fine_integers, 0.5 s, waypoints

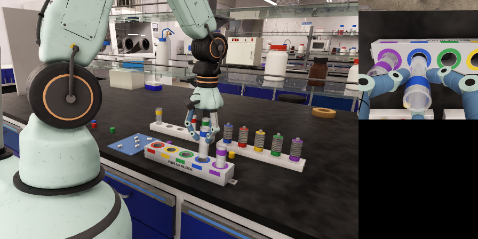R 309 -133 938, 0 -1 -100, 52 86 0, 24, tips 0 -20 145, 17 10 145, -17 9 144. Base. Camera -284 -437 1205, 79 53 -31, 56 -83 2
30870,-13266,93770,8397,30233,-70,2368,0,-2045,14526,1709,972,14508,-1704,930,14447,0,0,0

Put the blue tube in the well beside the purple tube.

30704,-13378,91170,8419,30303,24,871,0,-1088,14098,509,271,13903,-740,269,13936,-58,21,-1
